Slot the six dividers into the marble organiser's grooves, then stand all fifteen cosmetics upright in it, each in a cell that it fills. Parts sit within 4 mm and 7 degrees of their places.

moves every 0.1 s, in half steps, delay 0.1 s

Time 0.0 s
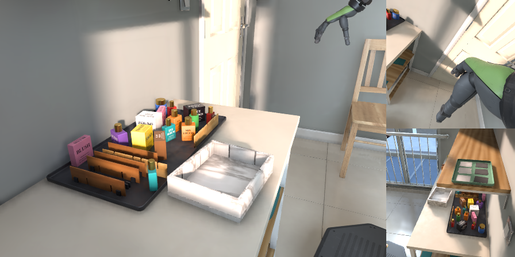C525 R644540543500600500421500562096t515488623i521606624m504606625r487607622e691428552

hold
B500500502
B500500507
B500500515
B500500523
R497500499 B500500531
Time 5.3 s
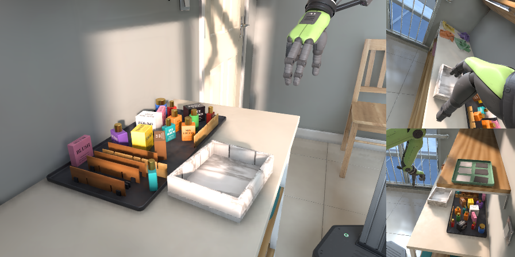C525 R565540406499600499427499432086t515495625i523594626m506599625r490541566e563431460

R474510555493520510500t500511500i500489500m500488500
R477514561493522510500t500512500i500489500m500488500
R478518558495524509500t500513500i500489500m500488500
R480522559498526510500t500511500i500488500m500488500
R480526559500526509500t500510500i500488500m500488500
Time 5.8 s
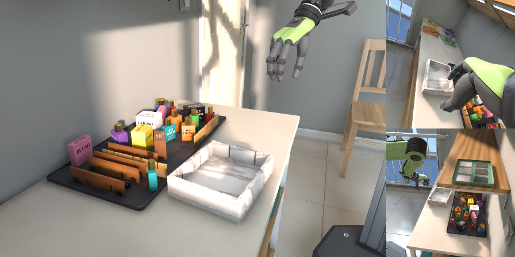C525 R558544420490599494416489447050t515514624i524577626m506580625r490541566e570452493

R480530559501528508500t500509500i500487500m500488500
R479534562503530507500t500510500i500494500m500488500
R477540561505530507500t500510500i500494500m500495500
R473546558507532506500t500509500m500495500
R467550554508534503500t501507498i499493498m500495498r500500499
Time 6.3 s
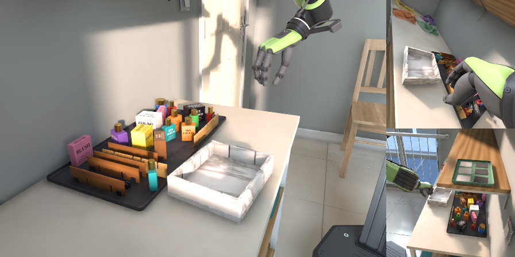C525 R552553437483599500406484470020t515528625i524563626m506564626r490541566e591480512

R461550550510536502500t500501500i500499500m500497500r501500500
R453550543511538500500t500508498i499496499m500496499r500500499
R447548539510538498500t501518494i499492497m500493497r500500497
R441544535512536497500t500499500i500502500m500501500r500500501
R435538535513534494500t499493502i501505501
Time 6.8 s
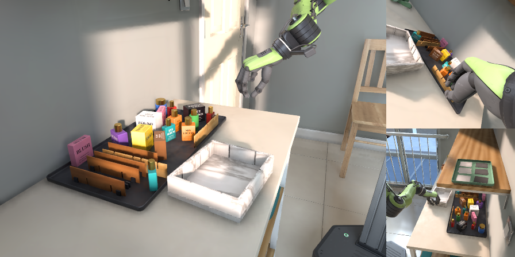C525 R541566449485598514401485501000t516543621i523554623m506556623r490541564e606509506

R430532535513534494500r500500502
R427528539510536493500
R429524542509536491500
R433522545510534489500
R444516540509528490500
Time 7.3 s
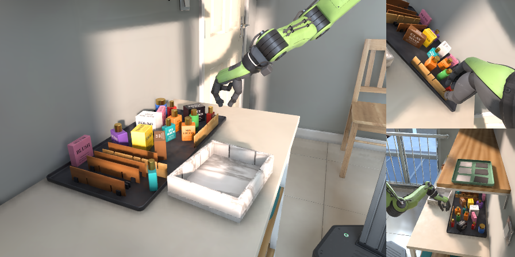C525 R524575459500596526405491531013t515533624i524561625m506561625r490541566e600520489

R460510533506522493500
R479504522503514497500
hold
hold
hold
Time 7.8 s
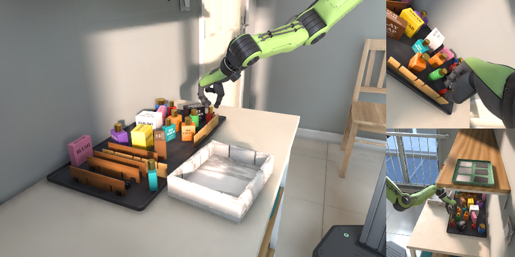C525 R517578465509595529410495544013t515533624i524561625m506561625r490541566e596521483

hold
hold
R499526498497500499500
R499552498492498497500
R501558497492498497500
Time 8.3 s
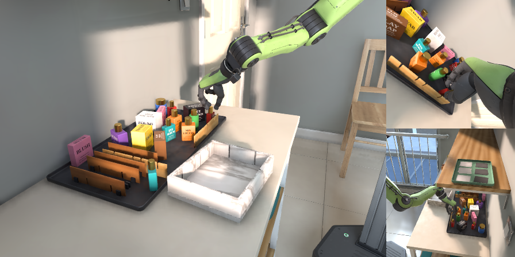C525 R517583464510596527410497543013t515533624i524561625m506561625r490541566e596522481

R500546500494498496500
R500536500495500498500
R500526500t500503500i500497500m500497500
R500518500497500499500t500504500i500496500m500496500
R500514500t500504500i500496500m500496500
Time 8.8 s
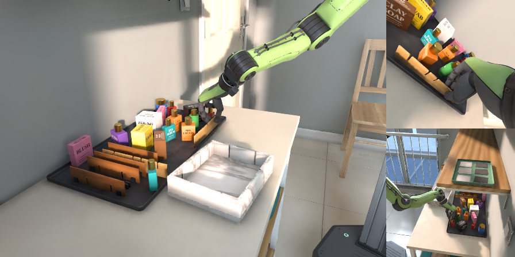C525 R517592464511597523410501543009t515535624i524559625m506559625r490541566e597524478

Rt500504500i500496500m500496500
Rt500504500i500496500m500496500
Rt500504500i500495500m500496500
Rt500502500i500495500m500495500
Rt501503499i499499499m500499499
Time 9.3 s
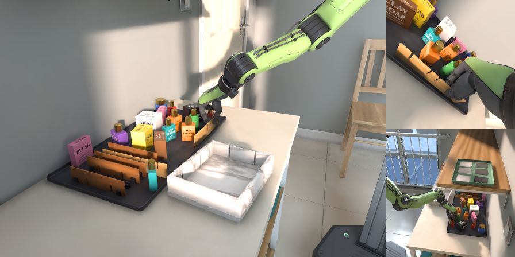C525 R517593464512597522410501543000t515538625i524553626m506554626r490541566e597525478

Rt501508497i499498498m500498498r500500498
Rt501513495i498497498m500497497r500500497
Rt501511496r500500497
Ri499495498m500495498r500500497
R502492499t501509497i499494498r500500497
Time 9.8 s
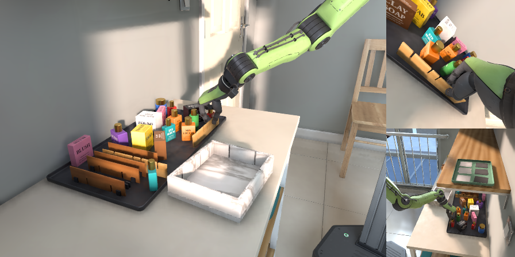C525 R517593464512597522410501543000t515540624i523554625m507554625r490541563e597525478

R502486499m499495498r500500497
R500476500503500501500
R499470498503500503500r500501497
R501458497505500502500
R503448497506500504500
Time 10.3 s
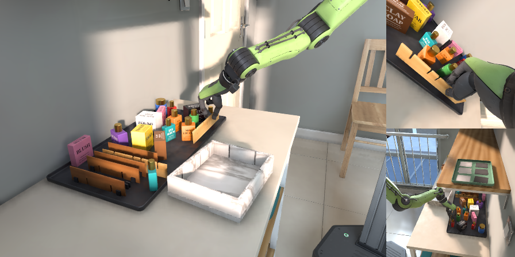C525 R517586464510596525410498543000t515540624i523554625m506554625r490541558e597523480

R503444497506500504500r500501498
R503444497508500503500
R502440495508500503500
R502440495508500503500
R501444497507500501500
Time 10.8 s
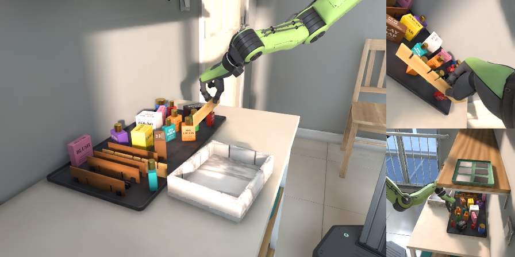C525 R518571463507595531410492542000t515540624i523554625m506554625r490542556e595519485

R501452497507500501500
R501472497
hold
hold
R500500500 B500500501
B502500508
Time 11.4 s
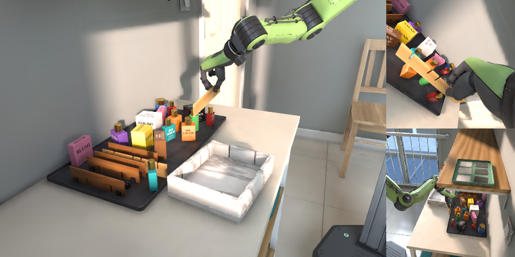C525 R518565463506594534410490542000t515540624i523554625m506554625r490542556e593517486

B505500520
R498500496 B508500535
R498500495 B512501548
B515501559
R500498496 B517501567
